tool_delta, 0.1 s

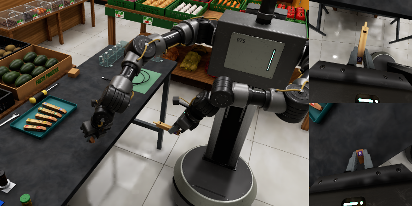R -206 796 824, -36 90 25, 76 12 64, 18. L 127 728 826, -47 84 27, 49 0 87, 17. Camera 843, 4 59 81, 100 -7 0

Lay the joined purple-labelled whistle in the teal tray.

R508511470511497474482 L500500500500500500483
